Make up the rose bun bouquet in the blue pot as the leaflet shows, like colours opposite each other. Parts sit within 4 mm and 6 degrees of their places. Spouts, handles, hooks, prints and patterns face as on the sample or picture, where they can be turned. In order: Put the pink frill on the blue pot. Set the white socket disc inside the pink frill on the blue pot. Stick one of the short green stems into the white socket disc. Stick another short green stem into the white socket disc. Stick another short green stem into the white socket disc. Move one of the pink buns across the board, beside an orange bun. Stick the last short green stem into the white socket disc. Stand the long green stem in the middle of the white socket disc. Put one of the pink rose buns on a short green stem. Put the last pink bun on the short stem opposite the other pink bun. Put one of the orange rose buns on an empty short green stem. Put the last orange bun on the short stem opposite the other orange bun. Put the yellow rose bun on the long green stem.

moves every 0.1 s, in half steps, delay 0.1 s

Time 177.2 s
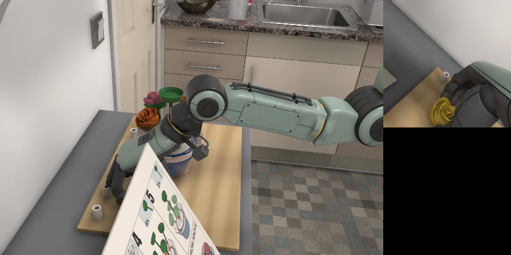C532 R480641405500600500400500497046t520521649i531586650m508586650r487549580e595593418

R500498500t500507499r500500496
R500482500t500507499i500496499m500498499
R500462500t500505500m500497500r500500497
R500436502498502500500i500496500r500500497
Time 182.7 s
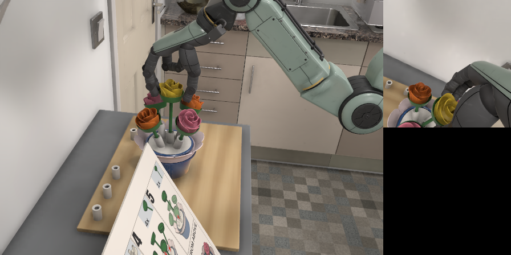C532 R494596442498600500407498537051t520521649i531590650m508591650r487549579e592592427

Rt500501500i499499500m500499500
Rt500507499i499498500m500498499r500500498
Rt501511498i499496499m500496499r500500496
hold
Rt500511498i500493499m500493499r500500496
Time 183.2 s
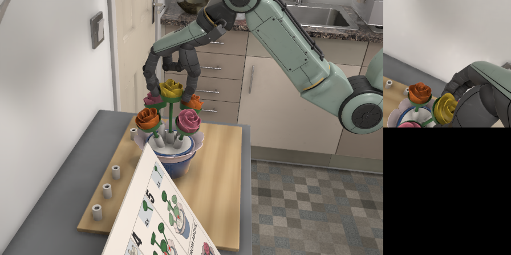C532 R494596442498600500407498537049t520522649i530590650m508591650r487549577e592592427

Rr500500497
Rr500500497
R500496500500502500500r500501497
R500494500500504500500
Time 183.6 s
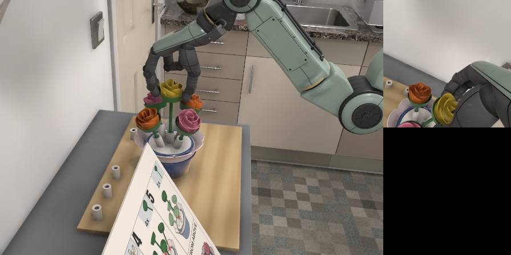C532 R494596442498600500407498537048t520522648i531588650m508589650r487549573e592592427

R500494500500504500500r500501497
R498494500500506500500
Rr500501497
hold
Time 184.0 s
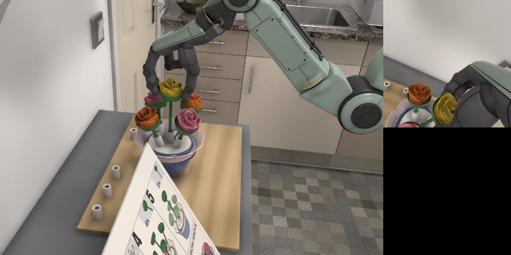C532 R494595442498600500409498541048t519522648i531588650m508589650r487550570e592592427

hold
R502498500t501511499r499501499
hold
R500498500
R498498500
hold
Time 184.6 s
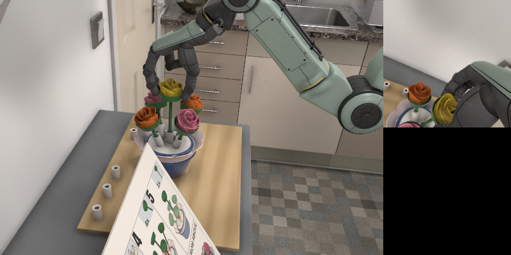C532 R494596442498600500409498541048t520522649i531588650m508589650r486551567e592592427

R500500500
R500502500
hold
R502502500
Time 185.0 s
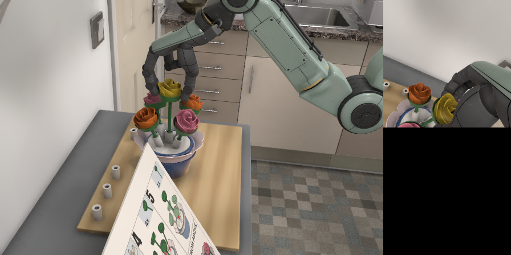C532 R493596442498600500409498541048t520522649i531588650m508589650r486551567e592592427

hold
hold
R500498500
R502496500
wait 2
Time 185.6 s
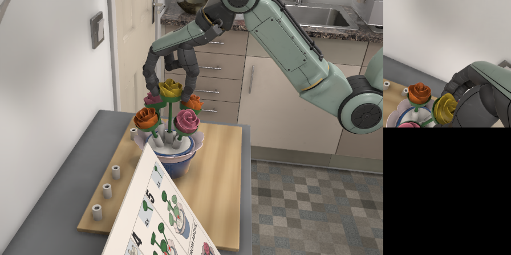C532 R494596442498600500409498541048t520522649i531588650m508589650r486551567e592592427

R500498500
R500500500
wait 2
Rt501506499i500497499m500497499
Rt500499500i500499500m500499500
Ri500501500m500501500
hold
Rt500500499i500502500m500502500
Rt500499500
Rt500495500i500506500m500505500r500500501
Rt500492500i500508500m500508500r500498506
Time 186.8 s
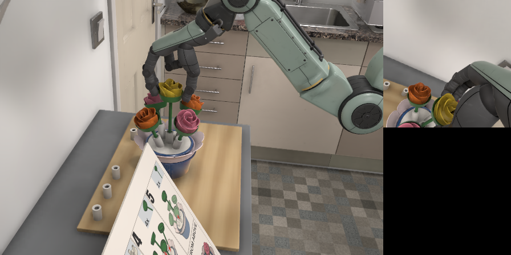C532 R494596442498600500409498541052t519519648i531591650m508591650r486551567e592592427

Rt500491500i500511500m500510500r501497508
Rt500493500i499509500m500509500r501497508
Rm500505500r500499506
Rr500500504
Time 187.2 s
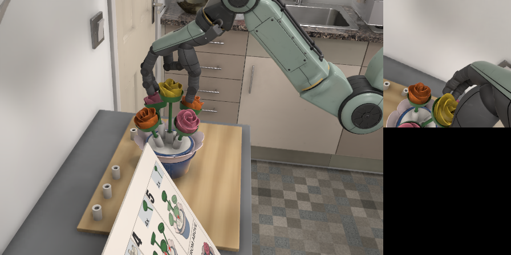C532 R494596442498600500409498541072t519511649i531601650m508601650r487548575e592592427

Rr500500503
hold
Rr500500501
hold
R500490500
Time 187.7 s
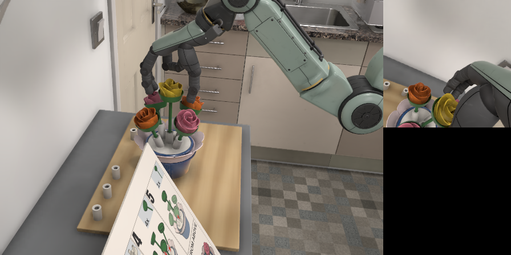C532 R494596442498600500409498541076t519509649i530604650m508603650r487548580e592592427

R500470500
R500452502
R502438502
R514444510500498502500
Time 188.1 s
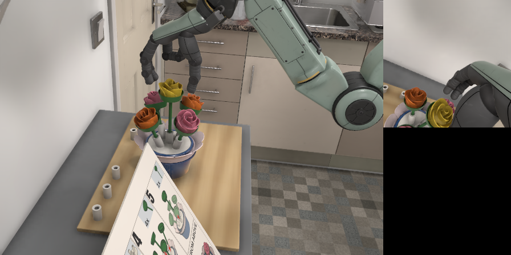C532 R494588442498600500409498541076t519509649i530604650m508603650r487548580e588590427

R534460525501494504500
R557482542501492506500
R575498553501492506500
R580508558503490506500
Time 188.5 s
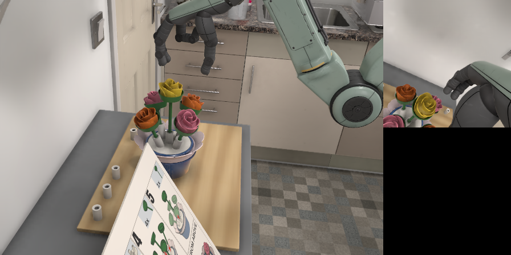C532 R503581449494600501407494536076t519509649i530604650m508603650r487548580e589590430

R578512557503490506500
R564514547501494504500
R545514531500496502500
R525510518
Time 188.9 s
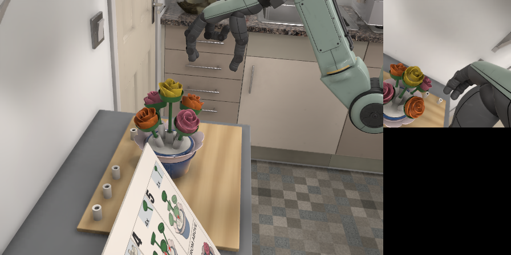C532 R518583460489599502405489531076t519509649i530604650m508603650r487548580e604596435

R509504507
R500500502500500498500
hold
R500500500
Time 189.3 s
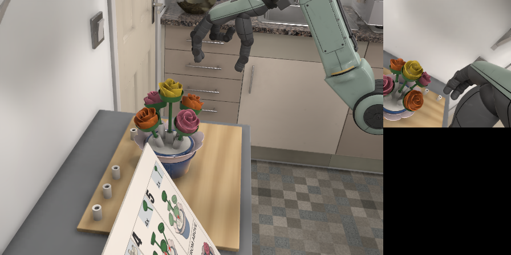C532 R521584462490599502405490530076t519509649i530604650m508603650r487548580e607597435

hold
hold
hold
hold
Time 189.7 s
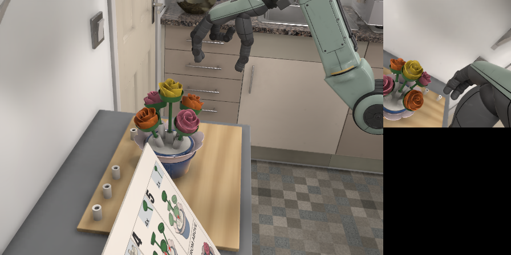C532 R521584462490599502405490530076t519509649i530604650m508603650r487548580e606597435

hold
hold
hold
hold
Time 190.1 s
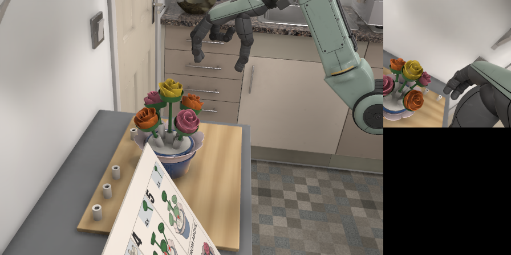C532 R521584462490599502405490530076t519509649i530604650m508603650r487548580e606597435

done
